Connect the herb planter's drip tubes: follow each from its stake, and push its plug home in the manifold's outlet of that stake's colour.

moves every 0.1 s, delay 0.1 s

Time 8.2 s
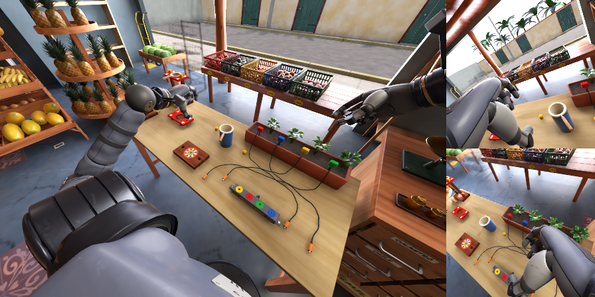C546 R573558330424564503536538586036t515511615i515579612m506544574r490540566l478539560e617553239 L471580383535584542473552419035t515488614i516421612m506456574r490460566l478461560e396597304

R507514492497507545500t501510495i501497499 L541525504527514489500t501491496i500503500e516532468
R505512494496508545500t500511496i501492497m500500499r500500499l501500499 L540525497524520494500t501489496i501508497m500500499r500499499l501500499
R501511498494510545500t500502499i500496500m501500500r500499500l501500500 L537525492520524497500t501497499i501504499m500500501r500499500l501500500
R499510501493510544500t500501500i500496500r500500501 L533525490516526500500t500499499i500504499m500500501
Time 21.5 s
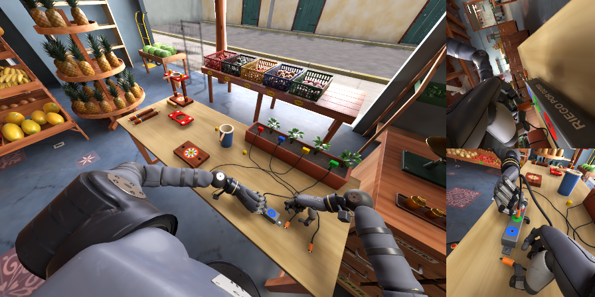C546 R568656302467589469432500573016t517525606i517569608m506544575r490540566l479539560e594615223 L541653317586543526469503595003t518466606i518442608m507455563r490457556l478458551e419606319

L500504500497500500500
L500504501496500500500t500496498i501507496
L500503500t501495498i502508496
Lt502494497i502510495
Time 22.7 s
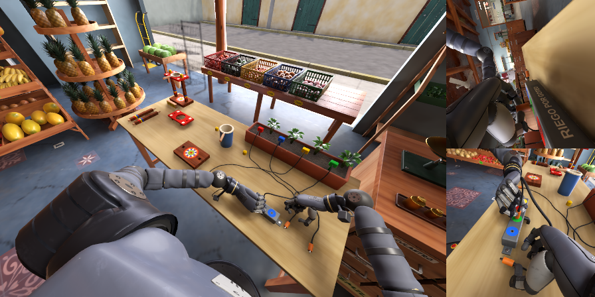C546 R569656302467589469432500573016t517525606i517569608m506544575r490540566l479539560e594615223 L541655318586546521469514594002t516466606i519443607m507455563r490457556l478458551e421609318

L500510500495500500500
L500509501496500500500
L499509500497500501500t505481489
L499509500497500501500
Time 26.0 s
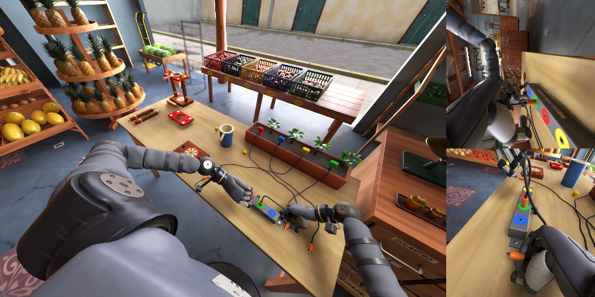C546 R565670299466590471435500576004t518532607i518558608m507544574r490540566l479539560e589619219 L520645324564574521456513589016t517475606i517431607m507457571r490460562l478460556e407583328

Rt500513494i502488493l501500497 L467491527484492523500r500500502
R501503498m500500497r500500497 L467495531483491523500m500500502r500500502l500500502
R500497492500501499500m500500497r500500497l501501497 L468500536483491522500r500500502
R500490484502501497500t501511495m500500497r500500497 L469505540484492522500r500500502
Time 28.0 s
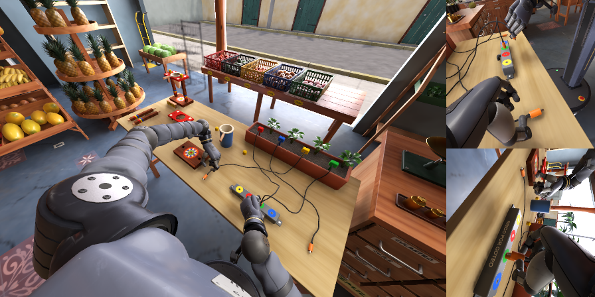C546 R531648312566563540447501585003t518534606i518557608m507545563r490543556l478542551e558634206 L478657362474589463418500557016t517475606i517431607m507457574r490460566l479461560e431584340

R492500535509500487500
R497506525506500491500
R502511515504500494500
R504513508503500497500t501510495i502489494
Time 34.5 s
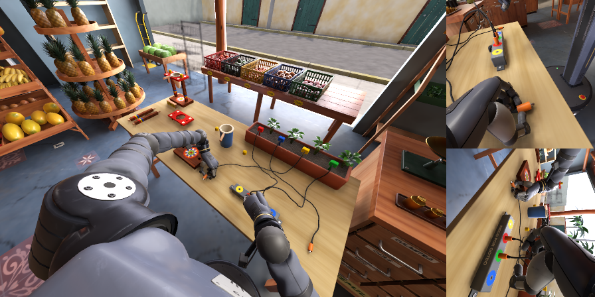C546 R534638304547581535440500580016t517525607i517569608m507543573r490540562l478540557e563633208 L475670358475589463417500556005t518468606i518441607m507457574r490460566l479461560e431589338

R546495477479494520500m500500501r500500502 L499493499501501499500i502510495m500500497r500500497
R548500480479494520500r500500502l501500501 L499483499502501497500t501489495i502510495m500500497r500500497l501499497
R552509485479494519500r500500502 L501476499503502495500t500493497i501507497m500500497
R557517489479494519500r500500502l501500501 L504474497505503493500t500496499i500505499m500500497r500500497
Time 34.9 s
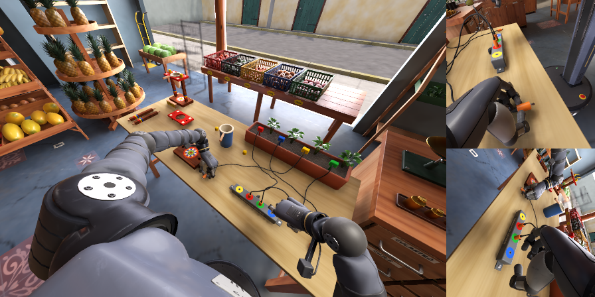C546 R552636292517598511431504573016t517525606i517569608m507544574r490540564l478540558e579627205 L475666357476590464418501557002t518466605i519442607m507457570r490460562l479461556e427587337

R560523493480495520500e523485508 L509474493508504489500i500505498m500500497r500499497l500500498
R557526496481495519500e518486516 L513476489511506485500t500495498m500500497l500500498
R542528496483495517500e513488520 L515476486514507481500t500494497i501507496m500500497r500499497l500500498
R527529495486495514500 L518475485515508479500t501493496i502508495m500500497l500499498
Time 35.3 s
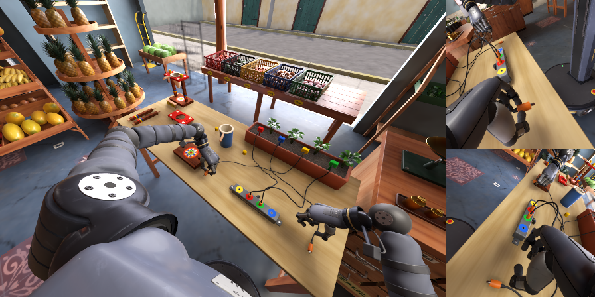C546 R576646287488597481424503565016t517525606i517569608m507544574r490540566l479540559e590620209 L479656355489597477422506563002t518466606i518442608m507457567r490460559l479460553e416580335

R512526494490497510500 L519477484515509479500t501492496i502509495m500499498r500499498
R502520494493498506500 L521480484516509478500t501490495i502510494m500499498
R499511497 L522485485516508478500t501489495i502511494m500499499r499498499l500499499
R499503499499500500500 L524490485515508478500m500499499
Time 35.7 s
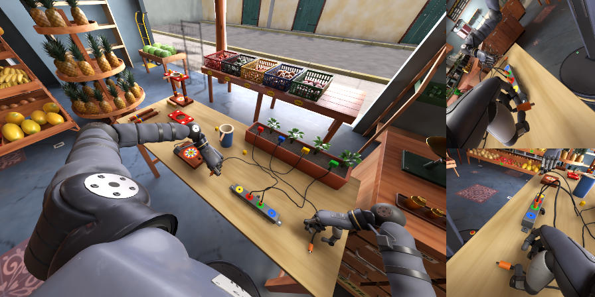C546 R583657284473589464420500560016t517525606i517569608m507544574r490540566l479540559e592618215 L489646349520598501435513575002t518466606i519442608m507456564r490459556l479459551e405573330

R500501500 L525495485516509478500
L527499485516509479500
R500500500 L529504485516509479500
L530507485516509478500t501491496i501509495
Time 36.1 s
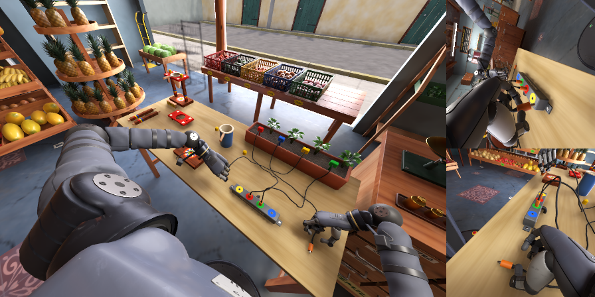C546 R582658284473589463420500560016t517525606i517569608m507544574r490540566l479540559e592618215 L502642343552584518450512586003t518466606i520442608m507455563r490457556l478458551e402573327

L529508487515508479500t500492496i500508495
L526509488514507481500t500496498i499505497e508524496
L520509491512506485500e507522495
L513510494509505489500
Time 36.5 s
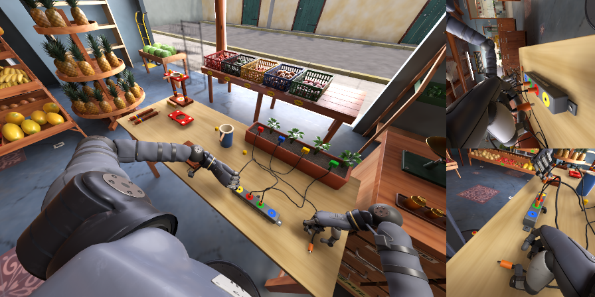C546 R582657284473589463420500560016t517525606i517569608m507544574r490540566l479540559e592618215 L515645337577558526464506593003t518466606i518442608m507455563r490457556l478458551e404583325

L507513496506503492500i501506497
L503515498504502495500
L501510499
hold
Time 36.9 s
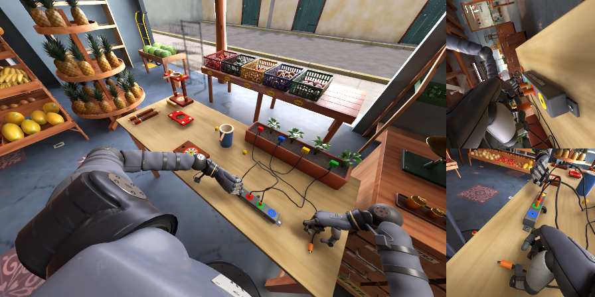C546 R582657284473589463420500560016t517525606i517569608m507544574r490540566l479540559e592618215 L519650336585544527469500595003t518466606i518441608m507455563r490457556l478458551e406591322

L500500500500500500500
hold
hold
hold
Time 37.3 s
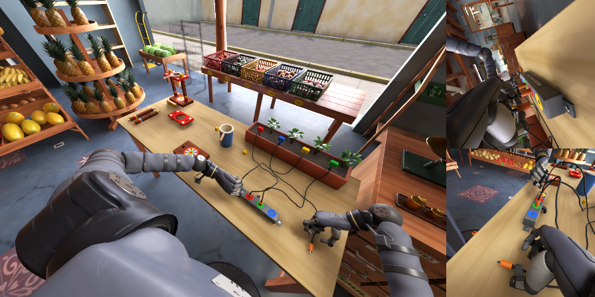C546 R582657284473589463420500560016t517525606i517569608m507544574r490540566l479540559e592618215 L519650336586544527470500595003t518466606i518442608m507455563r490457556l478458551e407592322

hold
hold
hold
hold
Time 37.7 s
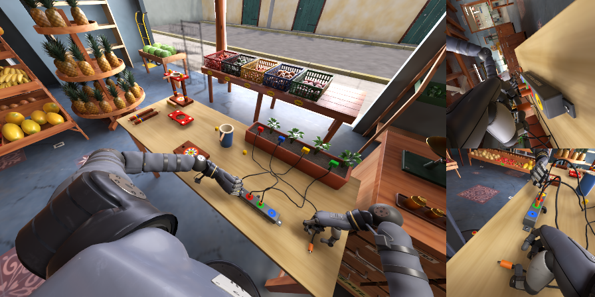C546 R582657284473589463420500560016t517525606i517569608m507544574r490540566l479540559e592618215 L519650335586544527470500595003t518466606i518442608m507455563r490457556l478458551e407592322

hold
hold
hold
hold
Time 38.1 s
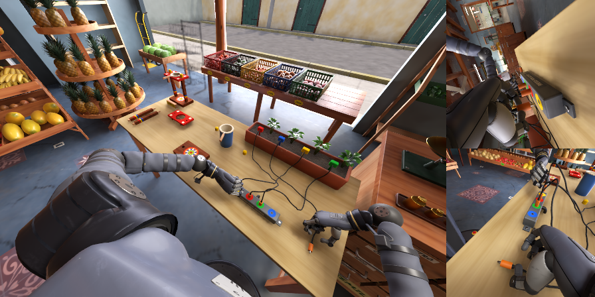C546 R582657284473589463420500560016t517525606i517569608m507544574r490540566l479540559e592618215 L519650336586544527470500595003t518466606i518442608m507455563r490457556l478458551e407592322

L500502500498500499500
L500505500497500499500
L500505500498500499500
L500504500
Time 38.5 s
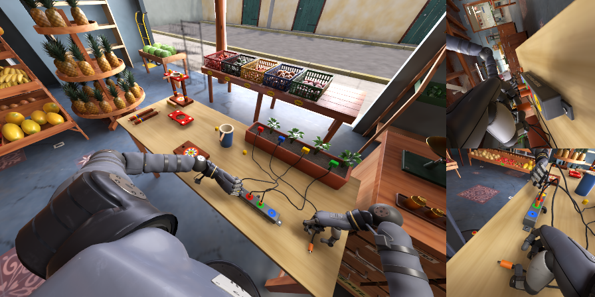C546 R582657284473589463420500560016t517525606i517569608m507544574r490540566l479540559e592618215 L519652336586544526470503595003t518466606i518442608m507455563r490457556l478458551e407593321

L500504500499500500500
L500504500498500500500
L500504500497500500500
L500504500496500500500
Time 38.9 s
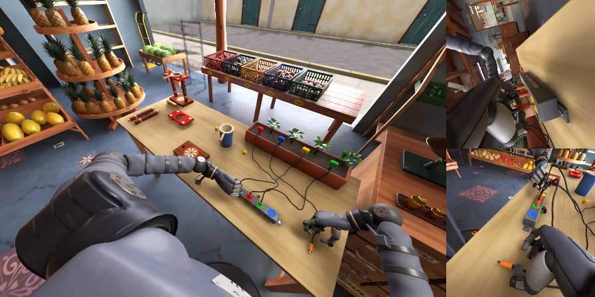C546 R582657284473589463420500560016t517525606i517569608m507544574r490540566l479540559e592618215 L519653336586544525470505595003t518466606i518441608m507455563r490457556l478458551e408594321

Lt501495498i502507496
Lt501494498i502508496
Lt502493497i502509495
Lt501492496i501510494
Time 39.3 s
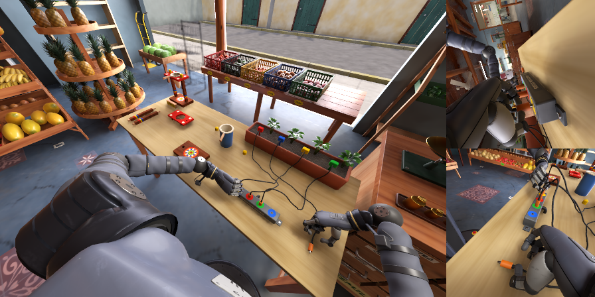C546 R582657284473589464420500560016t517525606i517569608m507544574r490540566l479540559e592618215 L519654336586545524470508595003t517466606i519442607m507455563r490457556l478458551e409595321

L500502501t502490496i502511494
Lt502488494i502513493
L500504500498500500500t503484491i503516490
L500506501496500500500i500517489
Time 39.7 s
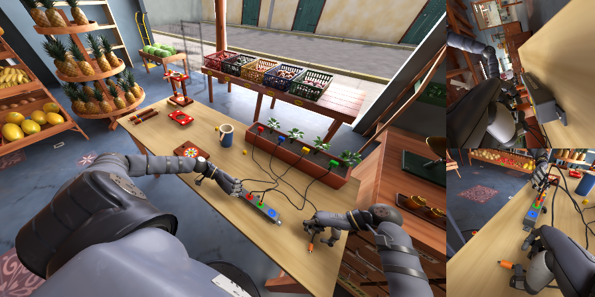C546 R582657284473589464420500560016t517525606i517569608m507544574r490540566l479540559e592618215 L520654336586545523470509595002t517466606i522442608m507455563r490457556l478458551e409595321

L499507502496500500500t503483490
L500507502496500500500i502517490
L500507501496500501500
L501507500496499501500
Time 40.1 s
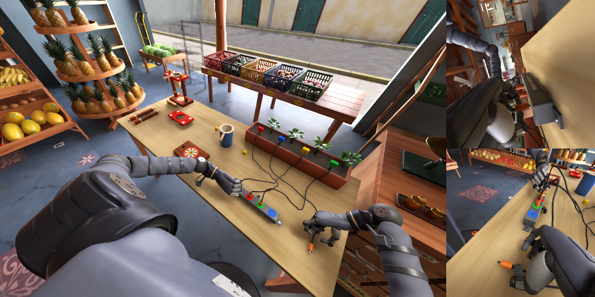C546 R582657284473589464420500560016t517525606i517569608m507544574r490540566l479540559e592618215 L520655336587546521470514594002t515465605i519442607m507455563r490457556l478458551e410597321

L500507500497499500500
L499507500497500500500
L499506500497500500500
L499506500497500500500
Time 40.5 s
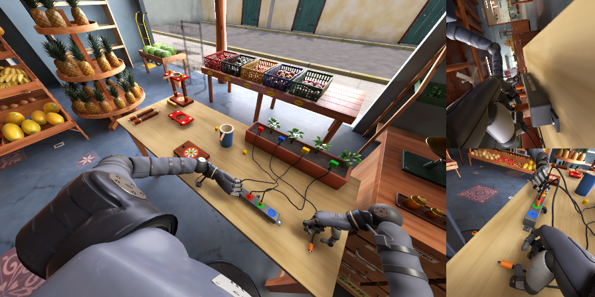C546 R582657284473589464420500560016t517525606i517569608m507544574r490540566l479540559e592618216 L520656336586547519469519593001t513465605i519442607m507455563r490457556l478458551e411598321

hold
hold
hold
R498509495501498499500 L500504500504500501500t506487494i502514493
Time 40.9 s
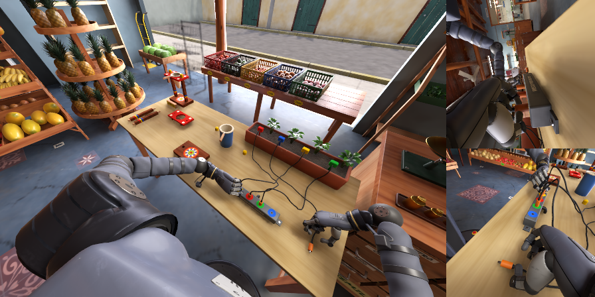C546 R582657284473589464420500560016t517525606i517569608m507544574r490540566l479540559e592618216 L520656336586547518469522593001t513465605i519442607m507455563r490457556l478458551e411598321

R496518490502496499500 L500502500509500501500t506490495i502512494
R496519490502495499500 L500500500511500500500t505492497i501510496
R497517493502496499500 L500500500510500500500t504493497i500508496
R498514496 L500499500508500500500t502494497i499507497
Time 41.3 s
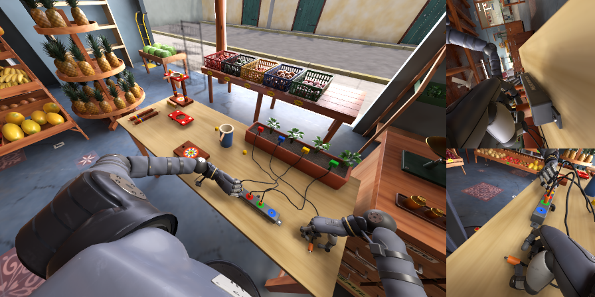C546 R581664280476590465417500555016t517525606i517569608m507544574r490540566l479540559e591620213 L519656336586545523469510595002t516466606i520442608m507455563r490457556l478458551e410597321

R499512498 L500499500505500500500t502494497
R500511499 L501499501502500500500t501496498i500505498
R500510499 L501499501t501498499i501504499m500500501r500500501l500500501
R499506499 Lm500501503r500500502l501501502
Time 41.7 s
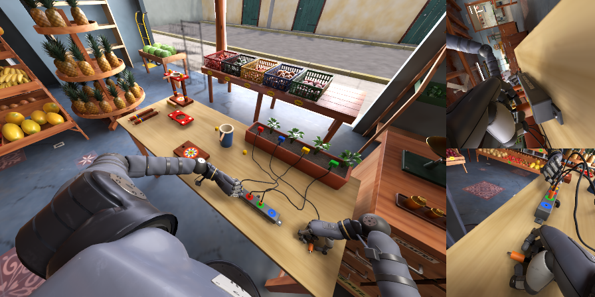C546 R581669279477591465416500555016t517525606i517569608m507544574r490540566l479540559e590621212 L519655336586544526470504595003t517466606i518442608m507455563r490457556l478458551e408595320

Lr500501503l501501503
Lm500501503
Lt500496498i500505498m500500501
Rt500504501i501496501 Lt500497498i500504498
R499504498498500501500 L500500500t500499500i500501500m500500499
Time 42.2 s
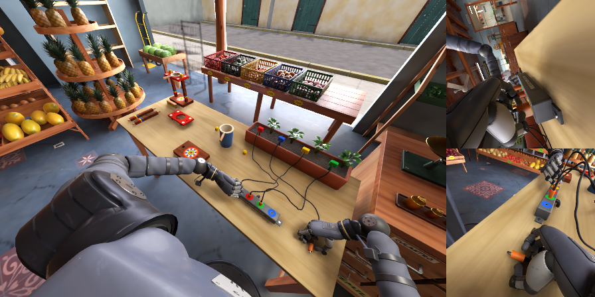C546 R581670279477591465416500555016t518525606i517569607m507544574r490540566l479540559e590621212 L520655336586544526469504595003t517467607i519441608m507456566r490458559l479459554e409596321

R499504498496500502500i500495501 L498499500t500501500i500499500r500500499l500500499
Rt500503500i500495500 L491494498t500502500i500498500
R499504498498500501500i500495500 L482488496500500501500t500504500i500497500
Rt499503500i500495500 L475482498498499505500t500505500i500494500m500500501r500500501l500500501
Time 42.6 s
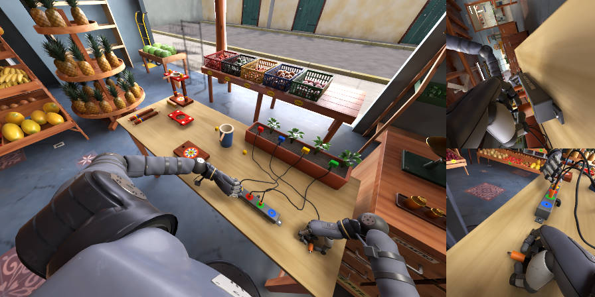C546 R580670279476589462416500555011t518528606i518564608m507544574r490540566l479540559e590620213 L518654335586544526469504595005t517468607i518440609m507456565r490458559l478459553e407594320

R499503498t499503501i500496501 L472477502495498509500t499512500i498487499m500500505r500502503
Rt499503501i500496501 L466472507492497513500t497516505i497480504m500500506r500502504
Rt499504501i500496501 L460470511491496515500t497516507i497483506m500500506l501502503
Rt499500500i500499500 L458472515491495516500m500500504r500500502l501502503
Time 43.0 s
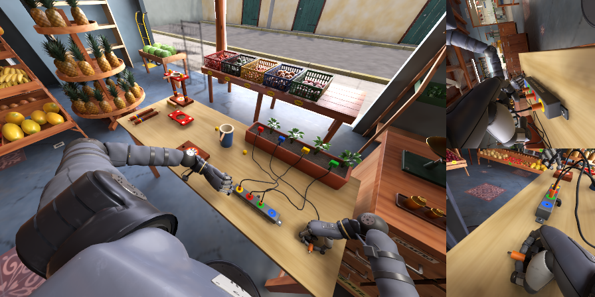C546 R580670279475589462416500555006t518531606i518559608m507544574r490540566l479540559e590620213 L504645336579556525466506594023t516479608i517427609m507456569r490460561l478459554e398577322

Rt500504498i501496498m500500499r500500499l500500499 L458475518490495516500t500505503r500500502l501501503
R500504499t500508495i501492495m500500497r500500497l500500497 L461479518491496515500i500499501m500500502r500500502
R500502499500500500500t501512494i502489494 L465482518492497513500r500500502l500500502
R500493499502500499500m500500497r500500497 L473486514494497510500r500500502
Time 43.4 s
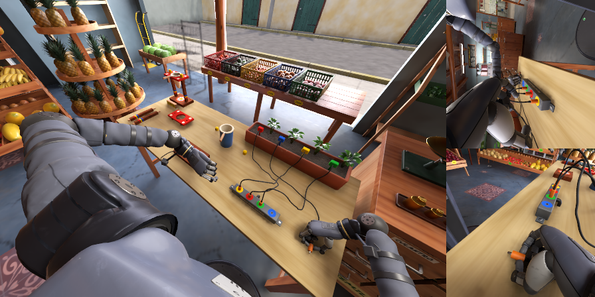C546 R580670279475589461416500555003t518533606i518558607m507544573r490540565l479540558e590620213 L485634343561576521457509590038t514490614i515417614m507456574r490460564l479461557e392557321

R500482499504499499500m500500497r500500497l501501498 L482491509496498507500l500500502
R497474501506499498500t500507498i501492497m500500497l501501498 L491495504498499504500
R494472503509498496500t500503499i501495498m500500497r500500497l501501498
R489472506515497494500m500500497r500501497l500500498
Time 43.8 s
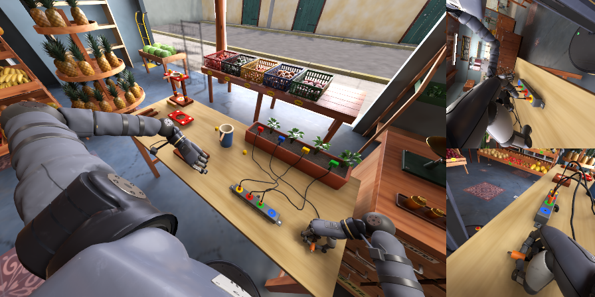C546 R580663279478592467416499554002t518534606i518558607m507544569r490540561l479540555e590620210 L476630348551584517453510588039t515490614i515416615m507456574r490460566l479461559e391551319

R484473508521496492500m500500497l500500498
R480474510525494491500m500500497r500501497l500500498
R478474512527494490500t500504497i501494497m500500497l500501498
R477477514527494490500m500501498r500501498
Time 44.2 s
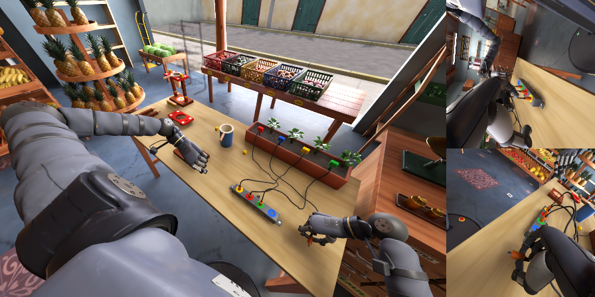C546 R573651283491599495412494547003t518533606i518558608m507544565r490541558l479541553e589622202 L476630348551584517453510588039t515490614i515416615m507456574r490460566l479461559e391551319

R476482515527494490500t500505497i501493497m500501498l500501499e484509485
R476489517528494490500t500506497i501492496r499502499
R477495519528494490500t500505498i501493497
R477501521528494490500t500506497i501492496
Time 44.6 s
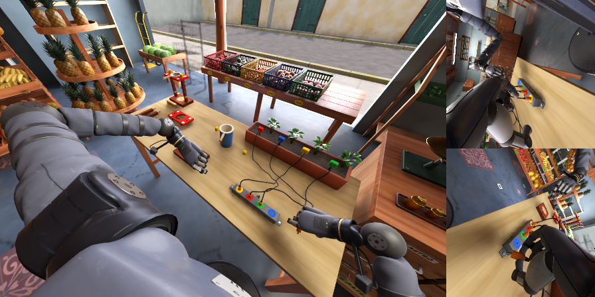C546 R564643292506593536407492536003t518534606i518558608m507545563r490542556l478542551e583625195 L476630348551584518453510588039t515490614i515416615m507456574r490460566l479461559e391551319

R477505522528494490500t501507496i502491495
R478508523527495490500t501509495i502490494
R479510522525495490500t501510495i502489494
R484511517521496492500i502489494e484505493
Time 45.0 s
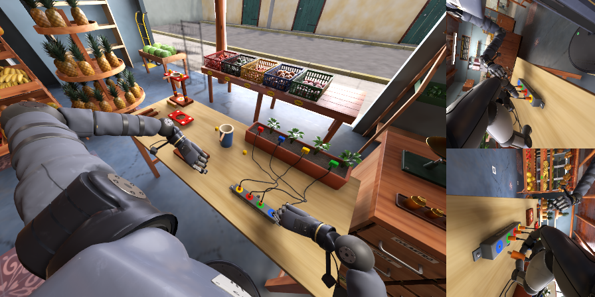C546 R553644305515565575403496523003t518534606i518558608m507545563r490543556l478542551e572630189 L476630348551584518453510588039t515490614i515416615m507456574r490460566l479461559e391551319

R489512512516497494500
R494515506511497496500t500508496i502491495
R498516503507498497500t500505498i501494497
R500511501t500503498i501495498
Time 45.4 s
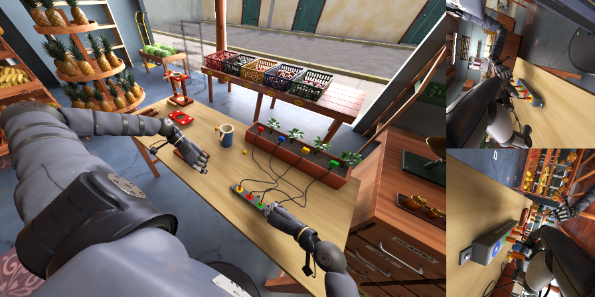C546 R549648310516547587402499518003t518534606i518558608m507545563r490543556l478542551e570630187 L476630348551584518453510588039t515490614i515416615m507456574r490460566l479461559e391551319

hold
hold
Ri501494497
hold
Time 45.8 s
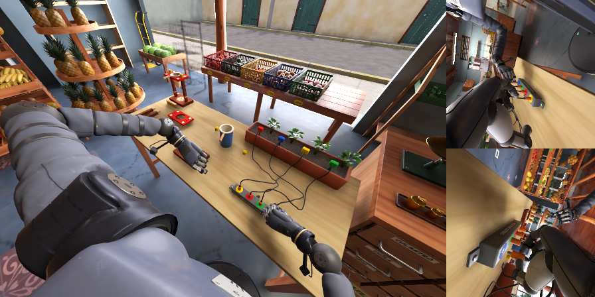C546 R549651310516544588402500518003t518534606i518558608m507545563r490543556l478542551e570630187 L476630348551584518453510588039t515490614i515416615m507456574r490460566l479461559e391551319

hold
hold
hold
R500502500
R500504499501500499500
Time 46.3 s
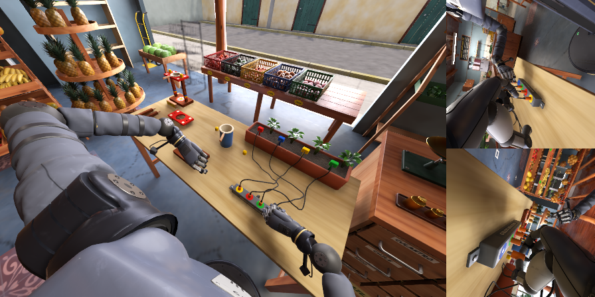C546 R549651310516544588402500518003t518534606i518558608m507545563r490543556l478542551e570630187 L476630348551584518453510588039t515490614i515416615m507456574r490460566l479461559e391551319

R500505499
R500505500
R500504500500500501500
R500504500500500502500
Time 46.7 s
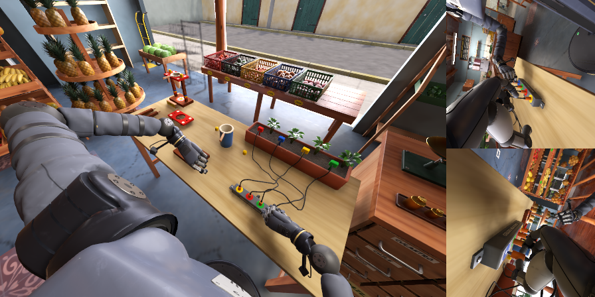C546 R549653310516544588402501518003t518534606i518558608m507545563r490543556l478542551e570630186 L476630348551584518453510588039t515490614i515416615m507456574r490460566l479461559e391551319

R501504500499500503500
R501504500499500504500
Rt500504498i501493496
Rt500505498
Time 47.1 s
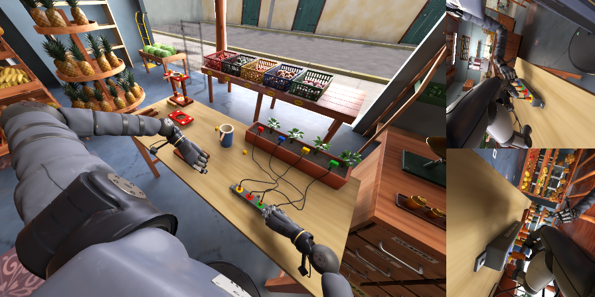C546 R549654310514545588402496518003t518534606i518558608m507545563r490543556l478542551e571630187 L476630348551584518453510588039t515490614i515416615m507456574r490460566l479461559e391551319

Rt501506497i502491495
Rt501507496i502490494
R500502499t502510495i503488493
R500504499500500502500t502516492i504483489
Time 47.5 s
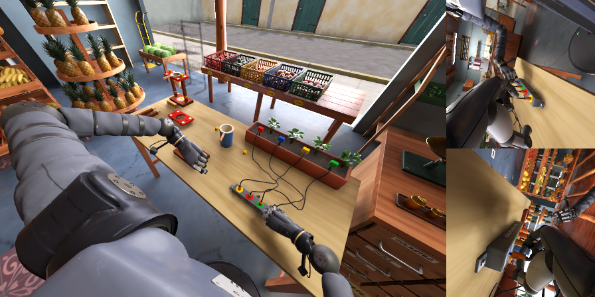C546 R549654310514545588402496518003t517534606i518558608m507545563r490543556l478542551e571630186 L476630348551584518453510588039t515490614i515416615m507456574r490460566l479461559e391551319

R501506500499500504500
R502507500499500504500t503517491i500481488
R502506500499500504500i503482489
R501507500499500504500
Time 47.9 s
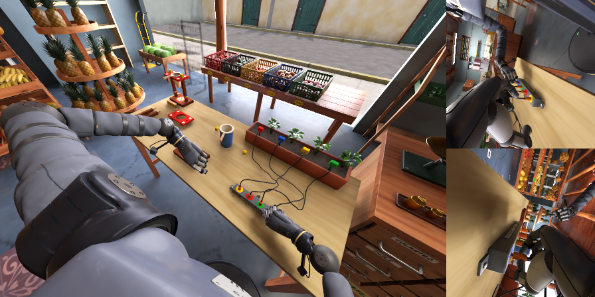C546 R549655310512546588402491518002t515534606i518557607m507545563r490543556l478542551e572630187 L476630348551584518453510588039t515490614i515416615m507456574r490460566l479461559e391551320

R500508500499500504500
R500507500499500503500
R500506499499500503500
R500507499499500503500
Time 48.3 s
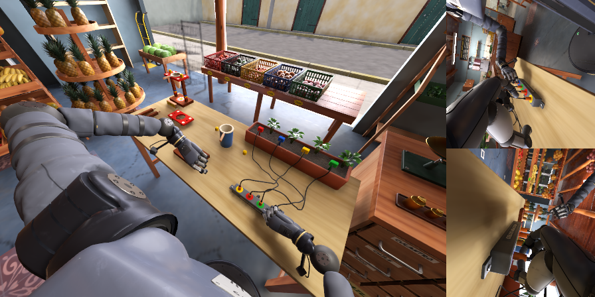C546 R549656310510547588403486518002t515534606i518557608m507545563r490543556l478542551e572630187 L476630348551584518453510588039t515490614i515416615m507456574r490460566l479461559e391551320

R500507498499500503500
Rt507517491
R500507499
hold
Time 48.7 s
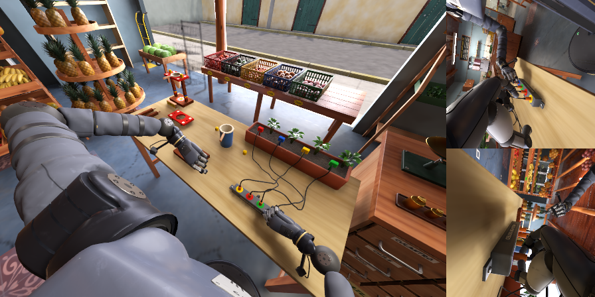C546 R549656310508548587403482519002t514535606i518558608m507545563r490543556l478542551e572630187 L476630348551584518453510588039t515490614i515416615m507456574r490460566l479461559e391551320

hold
R500504500500500495500t507513493i503486492
R499502500501499491500t507511495i502488494
R499500500501499490500t507508496i502491495
R499498500501500490500t506507497i502492496
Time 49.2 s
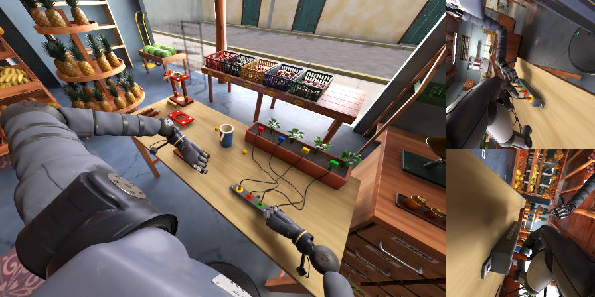C546 R549656310511546588402489518002t516534606i518557608m507545563r490543556l478542551e572629187 L476630348551584518453510588039t515490614i515416615m507456574r490460566l479461559e391551320

R500498500501500492500t504506497i501493496
R500498500501500495500t503505498i501494497
Rt502505498
Rt501505498i501495498
